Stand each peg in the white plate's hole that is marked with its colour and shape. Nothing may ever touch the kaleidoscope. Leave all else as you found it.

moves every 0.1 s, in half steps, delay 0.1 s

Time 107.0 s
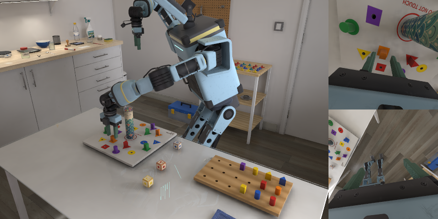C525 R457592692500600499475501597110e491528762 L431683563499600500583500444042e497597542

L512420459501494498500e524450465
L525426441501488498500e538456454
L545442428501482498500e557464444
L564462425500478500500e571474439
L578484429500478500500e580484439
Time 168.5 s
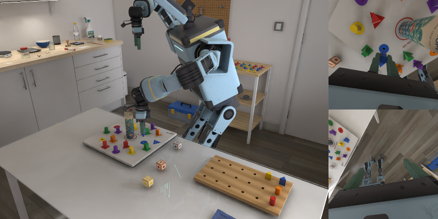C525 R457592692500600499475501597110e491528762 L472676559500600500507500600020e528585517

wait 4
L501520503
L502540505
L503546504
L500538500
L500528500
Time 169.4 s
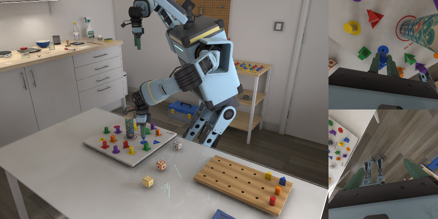C525 R457592692500600499475501597110e490528762 L473682559500600500507500600020e526589518

L500520500
L500518500
L500520500
hold
L500504500
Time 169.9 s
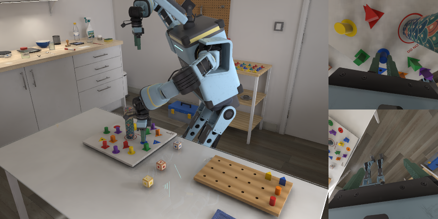C525 R457592692500600499475501597110e491528762 L473689559500600500507500600020e524592519

hold
hold
L500504500500500500522
hold
hold
hold
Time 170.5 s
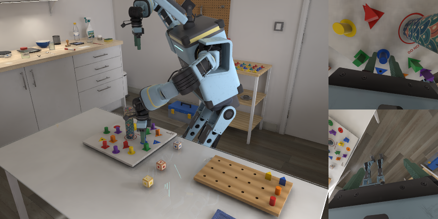C525 R457592692500600499475501597110e490528762 L473689559500600500507500600041e524592519

hold
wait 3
L501480498e504484497
L504458496e513476493
L519442489e536470482
L539440479500498500500e558472473
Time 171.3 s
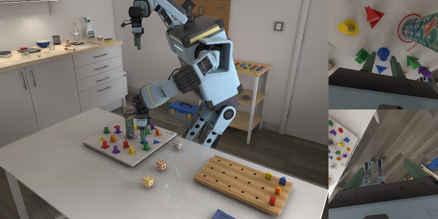C525 R457591692500600499475501597110e491528762 L473685559500600500507500600042e525589519

L563446464500496500500e583476468
L583462454501494498500
L589478451500492500500
L593492448500492500500
L596498447501490498500
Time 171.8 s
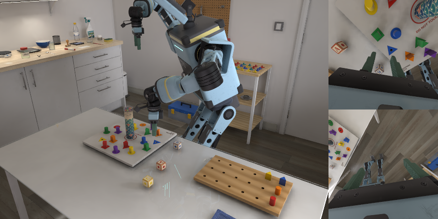C525 R457592692500600499475501597110e491528762 L490672549500600500503500600042e549585511

L596502447501490498500
L596502447500490500500
L594502446500490500500
L594500446500490500500
L596502447500488500500
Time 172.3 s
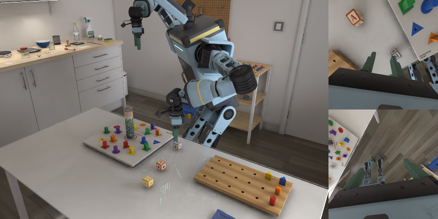C525 R457592692500600499475501597110e491528762 L516672535499600500493500600042e585589513

L594502446498488499500
L594502446498488499500
L594500446500488500500
L594500446500488500500e577494561
L594500446500488500500e568496561
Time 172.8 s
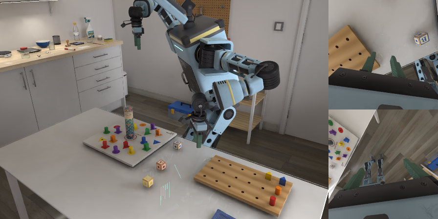C525 R457592692500600499475501597110e491528762 L542672521499600500483500598042e613589528

L593500448500488500500e555490555
L594502446500490500500e545490549
L594502446500490500500e539492546
L595502444500488500500e534496544
L594500446498488499500e525494535
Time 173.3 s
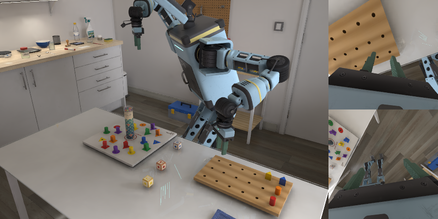C525 R457592692500600499475501597110e490528762 L568672506500600501473499596042e628587543

L594500446498490499500e518496527
L594500446500490500500e515500523
L592502445500490500500e510504516
L591502447498492499500e506506510
L582506452498492499500
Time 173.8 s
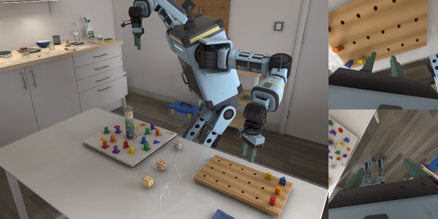C525 R457592692500600499475501597110e490528762 L594672492500600501463499593042e633587550

L575514457500492500500
L557522466
L541526476498498499500
L522526487
L509522496
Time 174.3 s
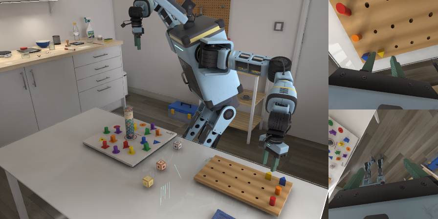C525 R457592692500600499475501597110e491528762 L611676482500600500459499591042e632590549

L501512498
hold
hold
hold
hold
L504510502500504500500
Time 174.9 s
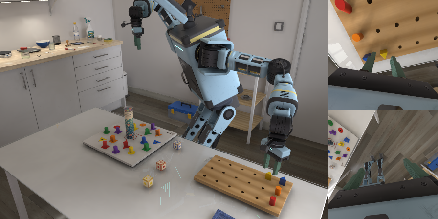C525 R457592692500600499475501597110e490528762 L613679481500600500458500591042e632592548

L505522503500508500500
L504528502
L502530501
L500526500
L500518500
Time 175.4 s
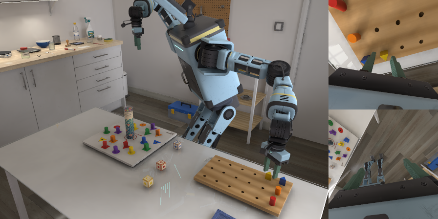C525 R457592692500600499475501597110e491528762 L613685482500600500462500592042e631595548

L500508500
L500502500
hold
L500500500500500500460
L500500500500500500460
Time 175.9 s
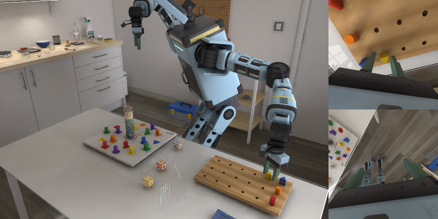C525 R457592692500600499475501597110e491528762 L613687482500600500462500592041e630596547

L500500500500500500465
hold
hold
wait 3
L500480500
L497456501
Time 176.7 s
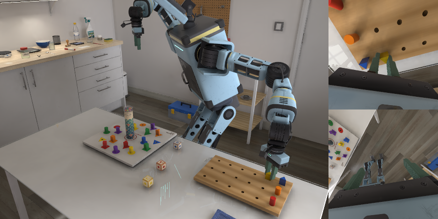C525 R457592692500600499475501597110e490528762 L613687482500600500462500592020e630596547

L485438508e514470516
L468432515500498500500
L444438523500494500500
L420452531502492501500
L403470534502492501500
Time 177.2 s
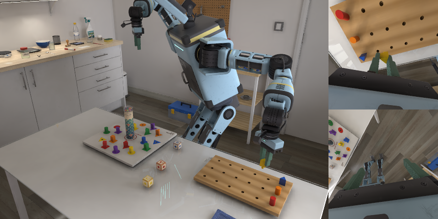C525 R457592692500600499475501597110e490527762 L604671485500600499459501591020e633587550

L396484533502492501500e486492479
L395494530502492501500e478502469
L395498530502492501500e475506465
L394500528500492500500e468506457
L394500528500490500500e460506451
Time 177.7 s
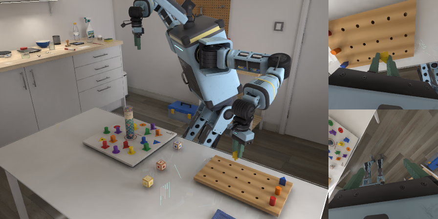C525 R457592692500600499475501597110e491528762 L576668494500600500452500588020e629585544

L393500527502490501500e454508448
L394500525503490499500e448512447
L394498525501490498500e440512445
L394498525500490500500
L394498523500490500500
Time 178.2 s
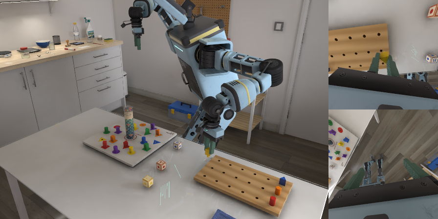C525 R457592692500600499475501597110e490528762 L547668500500600500444500583020e616587530

L394500523500488500500
L393498522500488500500
L392498524502488501500
L392498524502490501500
L394500523500490500500
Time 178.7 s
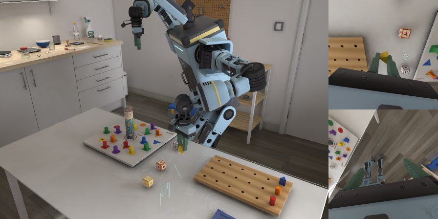C525 R457592692500600499475501597110e491528762 L518668507500600501435500576020e593587516

L394500523500488500500
L394498525499488502500
L393498527499490502500e394492489
L393498527500490500500
L391496526500488500500
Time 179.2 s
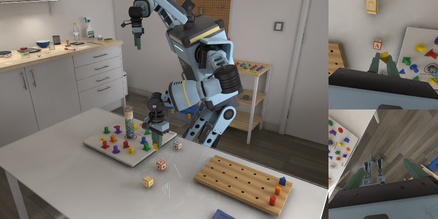C525 R457591692500600499475501597110e491528762 L486668514500600500427500569020e559586510

L396502529500488500500
L395498530499490502500
L394498532499490502500
L396498533499490502500e398500534
L397498536500490500500
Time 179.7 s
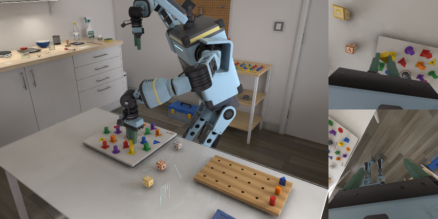C525 R457592692500600499475501597110e491528762 L461668521500600500421500561020e536587514

L400498539500490500500
L399500546499490502500
L402500549499490502500
L406498554499490502500
L412498564500492500500
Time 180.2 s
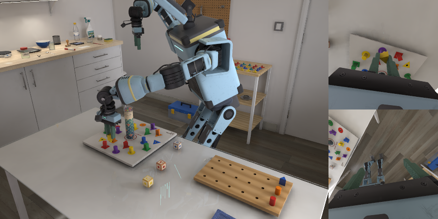C525 R457592692500600499475501597110e491528762 L434668533500600500416500554020e510590528

L418498571500492500500e421510590
L432500582499492502500e434508583
L446500589499492502500e452506574
L471508590500494500500
L490512582500494500500
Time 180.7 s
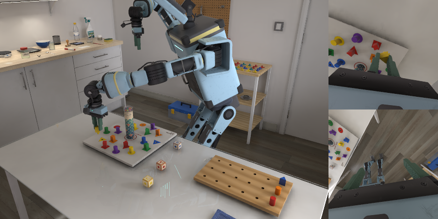C525 R457592692500600499475501597110e490528762 L415668554500600500412500547020e491593550

L504522564
L508528547500498500500
L507528526
L503522508
L500512500
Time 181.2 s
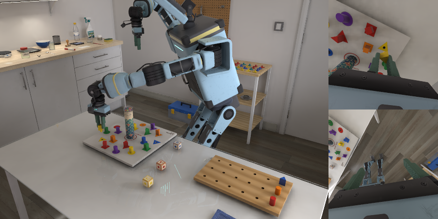C525 R457592692500600499475501597110e491528762 L416674567500600500411500545020e489596555

hold
hold
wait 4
L500514500
L500530500
L499538502
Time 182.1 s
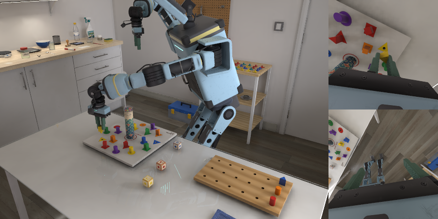C525 R457592692500600499475501597110e491528762 L416676567500600500411500545020e489597556

L498534499
L500530500
L500524500
L500520500
L498518499
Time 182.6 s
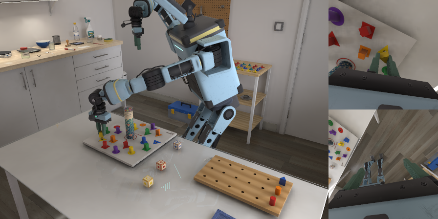C525 R457592692500600499475501597110e491528762 L416685568500600500411500545020e488603559

L500520500
L499522497
L498512499
hold
hold
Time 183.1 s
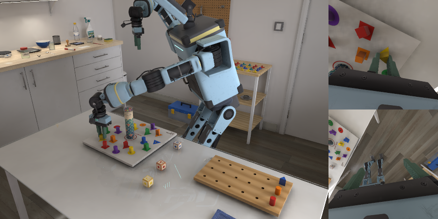C525 R457592692500600499475501597110e491528762 L416689568500600500411500545020e487606562

hold
L499506497499500502522
hold
hold
hold
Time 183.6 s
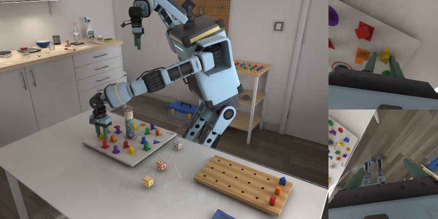C525 R457592692500600499475501597110e490528762 L416690567500600500411500545042e488606562

hold
L500498500
hold
hold
L500478500e498480490
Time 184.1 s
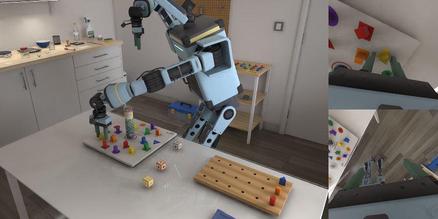C525 R457592692500600499475501597110e491528762 L416689567499600500411499545042e488606562

L501454498e500464478
L504430493e503452463
L511420487501500498500
L518408473
L526406462
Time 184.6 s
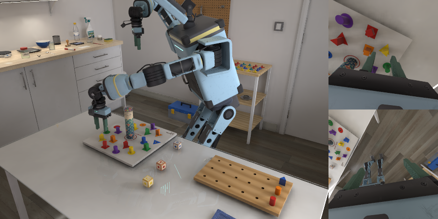C525 R457592692500600499475501597110e490528762 L417673565499600500411500545042e489596554

L541418445
L557434435501498498500e556450423
L572462428
L581484427
L586496427500498500500
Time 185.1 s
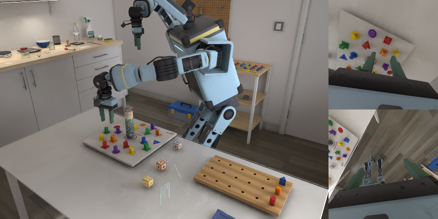C525 R457592692500600499475501597110e490528762 L431657549500600500410500544042e503583535

L589500430
L591500434501498498500e589494444
L593500435501498498500e591492452
L594502437e597496457
L596502438500498500500e597500463
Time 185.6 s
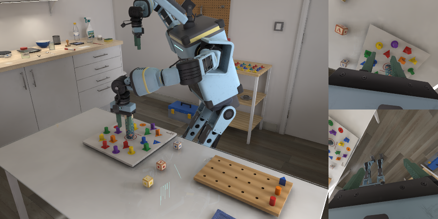C525 R457591692500600499475501597110e491527762 L458656529499600500409499542042e532581516

L597502441
L596500443501498498500
L597500444
L597500444500498500500
L598500446
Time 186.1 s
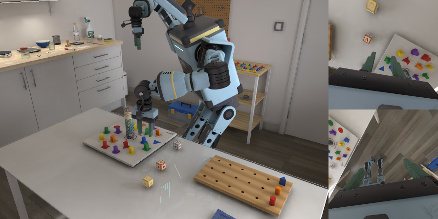C525 R457592692500600499475501597110e491528762 L482656515500600500409499541042e555583510

L600502447499498497500
L600502447499498497500
L599502449500498500500
L599500449500498500500
L601500450500498500500e587518528
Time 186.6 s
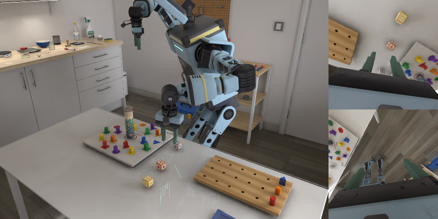C525 R457592692500600499475501597110e490528762 L512656500500600500408500539042e587588514

L600502452500498500500e583520530
L599502453500498500500e575520533
L602500453500498500500e569514537
L604502453e565512539
L603502455500498500500e557508538
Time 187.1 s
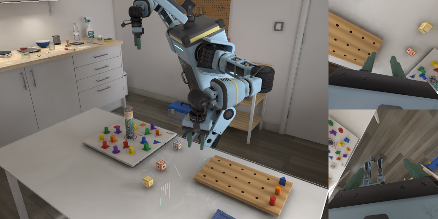C525 R457592692500600499475501597110e491527762 L537656488499600500407499538042e604592522

L603500455498496499500e551506537
L602500457e542502532
L602502457500498500500e539502533
L602500457500498500500e532506529
L604500458
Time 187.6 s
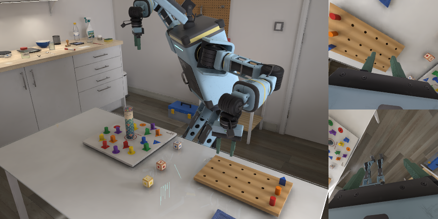C525 R457592692500600499475501597110e490528762 L565656477499600500406499535042e617593531

L606502459498498499500
L606502461
L606500463500498500500
L604504462500498500500e505508507
L600522465498498499500e501514503
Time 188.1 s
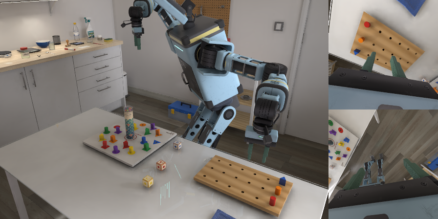C525 R457592692500600499475501597110e491528762 L594656466500600501406500534042e623593537

L591544470498498499500
L570562477
L548574484498498499500
L526570488
L514558494
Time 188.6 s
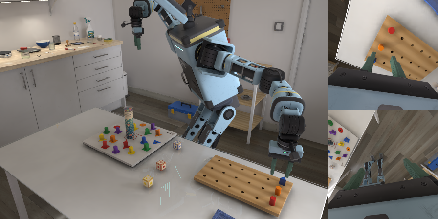C525 R457592692500600499475501597110e490528762 L613670460500600500405499533042e620598535

L504542497
L500528500
L500514500
hold
hold
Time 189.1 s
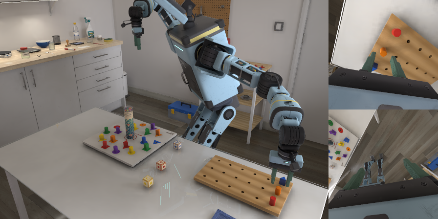C525 R457592692500600499475501597110e491528762 L614679460500600500406500533042e617603534

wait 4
L498502499
hold
hold
hold
L500514500
L500528500
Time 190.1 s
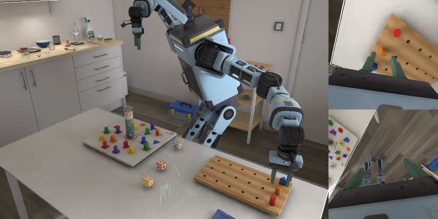C525 R457592692500600499475501597110e491528762 L614680460500600500406500533042e617604534

L498534499
L498532499
L500526500
L500516500
L501508498
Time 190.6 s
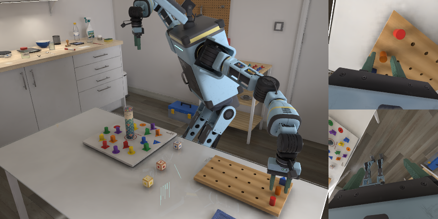C525 R457592692500600499475501597110e491528762 L614687459500600500406500533042e614608533

hold
L500500500
L500498500500500500460
L500500500500500500460
L500500500500500500464
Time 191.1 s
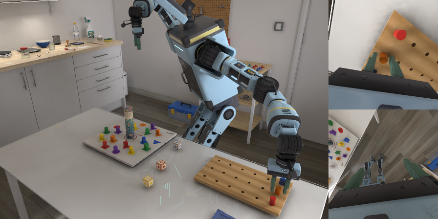C525 R457592692500600499475501597110e491528762 L614688459500600500406500533021e614608532

hold
hold
hold
L499478502
L498456504
L489438513
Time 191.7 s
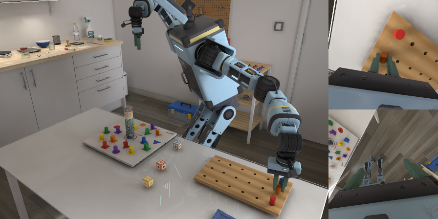C525 R457592692500600499475501597110e490528762 L614684459500600500406500533020e615607533

L476430526
L457434546
L439446564e546474543
L428468573503500499500e536488540
L423486578e528492534
